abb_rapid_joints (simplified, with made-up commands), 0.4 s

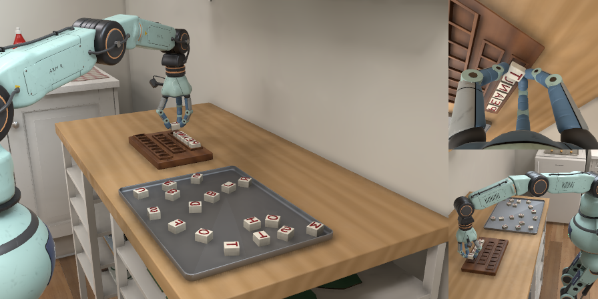R joints -38 69 30 -3 74 37, 564 442 943, 4 3 -100, 100 2 4, 21, tips 0 -35 147, 9 5 147, -9 5 147. Torso joints 310. Base. Camera 1 -952 1377, 43 84 -33, 89 -46 -1
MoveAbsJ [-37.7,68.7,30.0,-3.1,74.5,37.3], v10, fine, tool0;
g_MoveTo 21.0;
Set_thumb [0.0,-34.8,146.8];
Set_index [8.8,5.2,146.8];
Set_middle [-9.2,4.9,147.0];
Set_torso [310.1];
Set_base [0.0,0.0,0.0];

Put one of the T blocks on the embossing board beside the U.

MoveAbsJ [-37.5,70.1,28.9,-3.1,74.2,36.6], v30, fine, tool0;
g_MoveTo 6.3;
Set_thumb [0.0,-28.0,145.5];
Set_index [5.7,1.0,144.6];
Set_middle [-6.6,0.9,145.2];
Set_base [-0.2,-0.2,0.0];
